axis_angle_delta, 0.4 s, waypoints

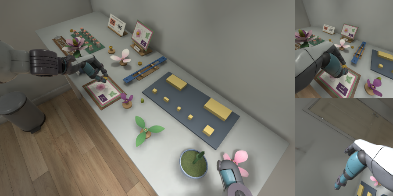R 705 39 1286, 70 71 7, 71 -71 2, 119, tips 21 -14 152, 30 130 154, 6 130 155. L 611 659 952, 50 -28 -82, -49 -87 1, 4, tips 21 -40 153, 24 -75 154, 9 -55 86. Camera 557 100 1473, 28 54 -79, 89 -45 1

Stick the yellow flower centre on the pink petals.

right position: 0.0 0.0 0.0; rotation: 0.02 0.57 -0.82 0.1; thumb: 0.0 0.0 0.0; middle: 0.0 0.0 0.0
left position: -3.0 3.6 -4.1; rotation: -0.64 0.50 -0.59 0.3; gripper: 0.0; thumb: 0.0 -0.2 -0.1; index: 0.0 0.2 -0.1; middle: 0.0 0.0 0.0
